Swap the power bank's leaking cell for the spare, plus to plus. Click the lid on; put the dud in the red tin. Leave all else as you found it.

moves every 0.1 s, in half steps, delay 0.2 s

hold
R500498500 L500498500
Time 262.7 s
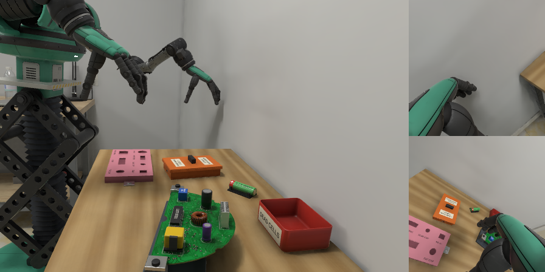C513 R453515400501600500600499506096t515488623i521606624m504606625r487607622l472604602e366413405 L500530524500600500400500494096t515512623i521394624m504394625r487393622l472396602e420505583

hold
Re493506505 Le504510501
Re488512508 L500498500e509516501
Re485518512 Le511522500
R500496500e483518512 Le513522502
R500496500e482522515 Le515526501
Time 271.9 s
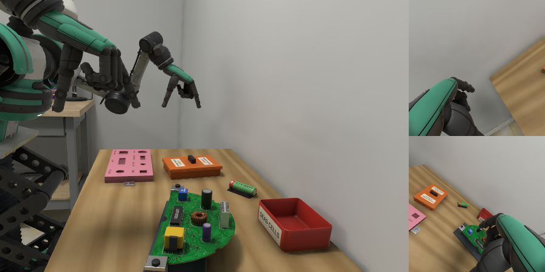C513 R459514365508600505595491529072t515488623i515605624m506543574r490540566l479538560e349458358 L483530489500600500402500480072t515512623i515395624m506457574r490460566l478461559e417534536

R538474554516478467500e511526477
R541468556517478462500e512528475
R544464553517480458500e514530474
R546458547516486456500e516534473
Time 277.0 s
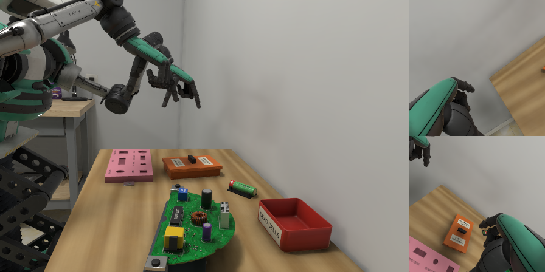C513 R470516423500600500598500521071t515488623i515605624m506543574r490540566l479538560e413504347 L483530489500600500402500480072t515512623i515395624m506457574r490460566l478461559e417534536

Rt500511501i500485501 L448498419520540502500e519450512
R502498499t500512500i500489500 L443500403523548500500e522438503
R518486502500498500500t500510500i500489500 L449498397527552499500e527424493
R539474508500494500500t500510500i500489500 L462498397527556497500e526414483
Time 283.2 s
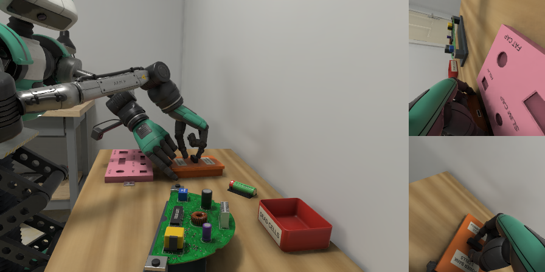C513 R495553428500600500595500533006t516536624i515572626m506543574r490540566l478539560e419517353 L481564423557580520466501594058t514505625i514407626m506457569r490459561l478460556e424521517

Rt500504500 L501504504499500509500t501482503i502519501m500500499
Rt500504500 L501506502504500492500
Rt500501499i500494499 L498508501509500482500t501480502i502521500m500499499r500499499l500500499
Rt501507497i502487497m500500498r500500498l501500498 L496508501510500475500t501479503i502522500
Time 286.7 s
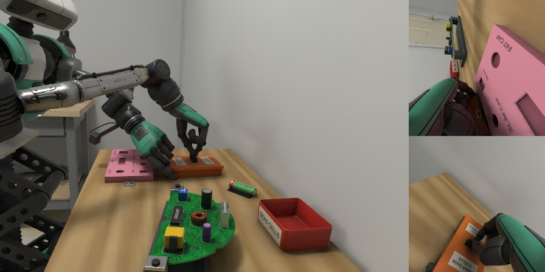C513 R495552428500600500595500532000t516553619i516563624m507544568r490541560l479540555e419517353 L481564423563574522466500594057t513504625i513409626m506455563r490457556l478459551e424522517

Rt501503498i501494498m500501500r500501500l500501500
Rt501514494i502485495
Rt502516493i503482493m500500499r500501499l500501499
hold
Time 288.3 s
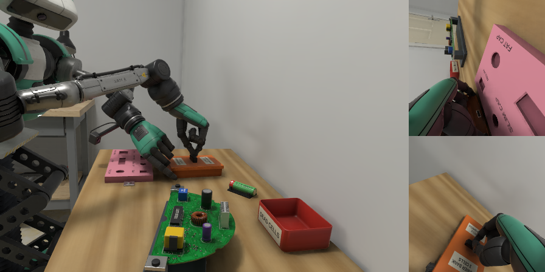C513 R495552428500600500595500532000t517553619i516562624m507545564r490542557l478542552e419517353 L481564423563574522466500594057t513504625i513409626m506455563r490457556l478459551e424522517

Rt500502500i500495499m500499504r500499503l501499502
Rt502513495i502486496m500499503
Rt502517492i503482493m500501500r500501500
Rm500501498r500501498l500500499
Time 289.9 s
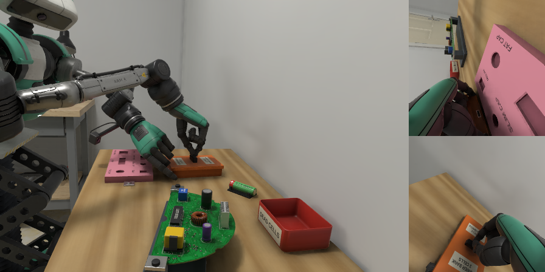C513 R495552428500600500595500533000t516553619i516563624m507545563r490542557l478541552e419517353 L481564423563574522466500594057t513504625i513409626m506455563r490457556l478459551e424522517

Rt500501499i501495498m500499504r500499503l501499503
Rt501512494i502486495m500499503
Rt502517492i503482493m500500501r499500500l501500500
Rt502512495i503483494m500501499r499501498l500501499
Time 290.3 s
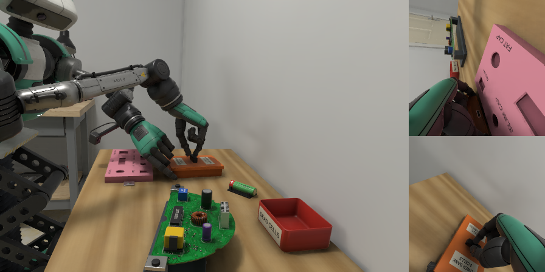C513 R494551428500600500595500533000t515545622i516564625m507544564r490542558l478541552e419517353 L481564423563574522466500594056t513504625i513409626m506455563r490457556l478459551e424522517

Rt501502499i502489497m500500497l500500498
Rt499493503i500498500m500500497r500501498l500500498
Rt499489504i499502501m500501498r500501498
Rm500500502r500500501l500500501
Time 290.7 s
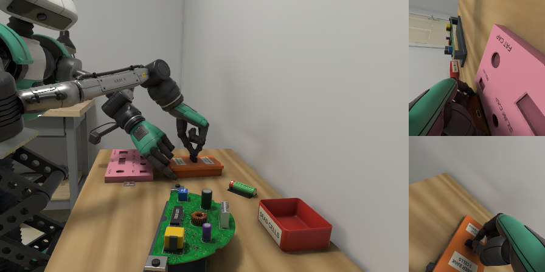C513 R495552428500600500595500532000t517553619i516563624m507544564r490543557l478542552e419517353 L481564423563574522466500594056t513504625i513409626m506455563r490457556l478459551e424522517

Rt500501500i500496499m500500504r500499503l501499503
Rt501511496i502489497m500499503l500500502 Lt504460500i505541494
R502502499t501506497i502491497m500500502l500500502
R503498501t499490501i500498499m500500502r500500502l501499504
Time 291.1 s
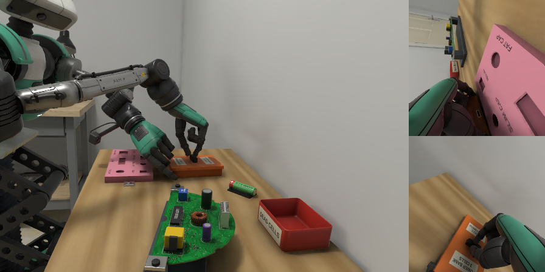C513 R494551428500600500595500533000t516544623i516564625m507544564r490543558l478541552e419517353 L481564423563574523466500594056t513504625i513409626m506455563r490457556l478459551e424522517

R503496501t499477504i499505501m500500507r500498506l500499504
R505494502500502500500t499477504i499506501l500500503
R507494502500504500500i499506501m500500505l500500502
R507498502r500500502
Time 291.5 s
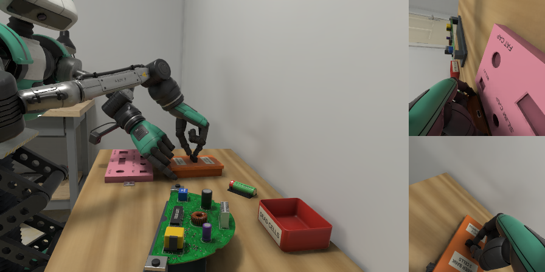C513 R495551428500600500595500533000t515539622i516564624m507544568r490542562l479540556e420517354 L481564423563574522466500594057t514504625i514409626m506455563r490457556l478459551e424522517

R507500502500502500500m499500502
R506504500500502500500l500500501
R504508501i500499500m500500501
R503512501
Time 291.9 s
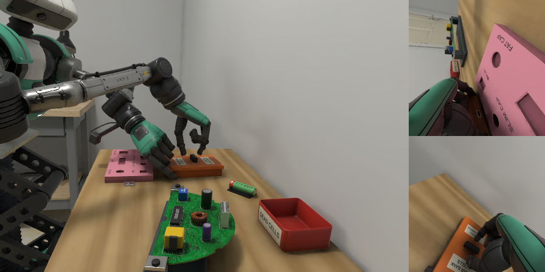C513 R496551428500600500595500531016t515525624i515569625m506544573r490540566l478540558e421517354 L481564423563574522466500594057t514504625i514409626m506455563r490457556l478459551e424522517

R501514502l501499501
R500514500
R500510500
hold
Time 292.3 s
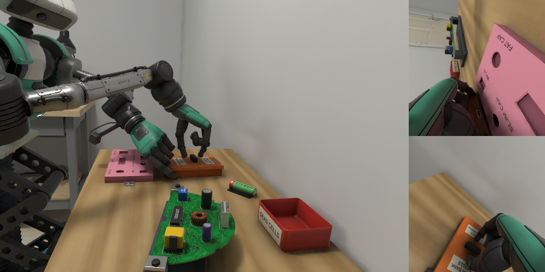C513 R496553428500600500595500530016t515525624i515569626m506543574r490540566l478540559e421518355 L481564423563574522466500594057t514504625i514409626m506455563r490457556l478459551e424522517

R500502500t500501500
hold
hold
Rt500504500i500496500
Rt500505500i500495500
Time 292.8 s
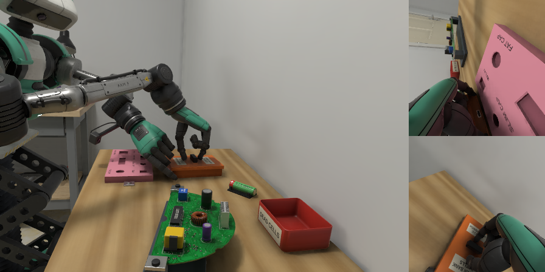C513 R496554428500600500595500530015t515525624i515569626m507543574r490540566l479539560e420518355 L481564423563574522466500594057t514504625i514409626m506455563r490457556l478459551e424522517

Rt500505500i500495500
Rt500505500i500495500
Rt500504500i501495500
Rt500504500i501494500
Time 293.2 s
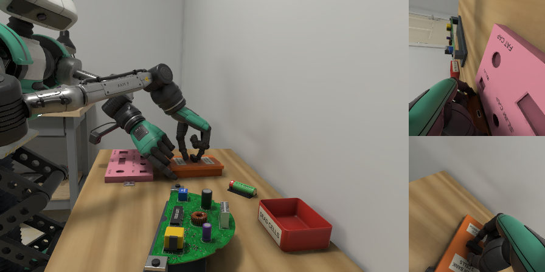C513 R496554428500600500595500530008t515531624i515564626m507543574r490540566l479539560e420518355 L481564423563574522466500594057t514504625i514409626m506455563r490457556l478459551e424522517

Rt500505500i500500499
Rt500505500
Rt500505500 Lt504461500
Rt500505500
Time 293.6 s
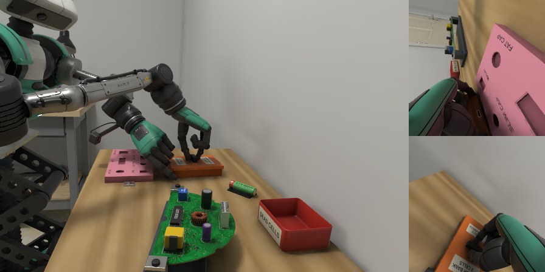C513 R496554428500600500595500530002t515536625i516562626m506544574r490540566l479539560e421518355 L481564423563574522466500594057t514504625i514409626m506455563r490457556l478459551e424522517

Rt500504498i500496499
Rt501509496i502489497m500500497r500500498l500500498
Rt501514494i503483495r500500497l501500497
Rt502515494i503483494m500500497r500500497
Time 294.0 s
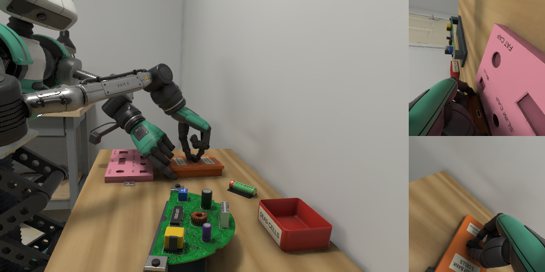C513 R496554428500600500595500530000t515539624i515563625m507544574r490540566l479539560e420518355 L481564423563574522466500594057t514504625i514409626m506455563r490457556l478459551e424522517

Rt501515494m500500497r500500497l501501497
R501498502m500500497r500500497
R501496502m500500497r500500497l500500498
R500492500m500500497r500500497l500500498
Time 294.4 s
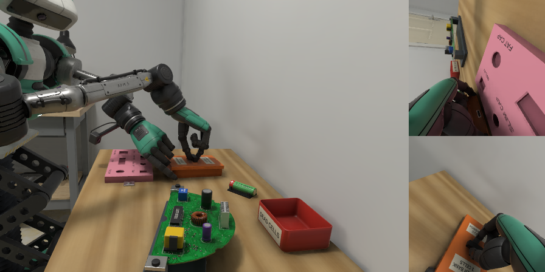C513 R496554428500600500595500530000t516540624i516561625m507544570r490540562l479540556e420518355 L481564423563574522466500594057t514504625i514409626m506455563r490457556l478459551e424522517

R500492500
Rm500500497r500501497l500501498
hold
Rt502515494m500500497l500501498
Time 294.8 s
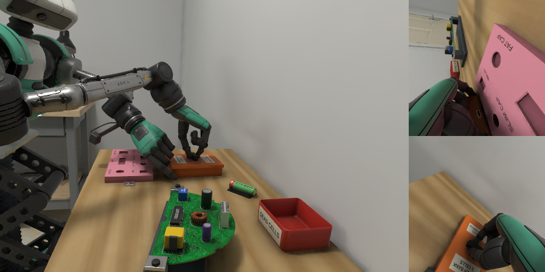C513 R496553428500600500595500530000t515540624i516561625m507544567r490540559l479540553e421518355 L481564423563574522466500594057t514504625i514409626m506455563r490457556l478459551e424522517

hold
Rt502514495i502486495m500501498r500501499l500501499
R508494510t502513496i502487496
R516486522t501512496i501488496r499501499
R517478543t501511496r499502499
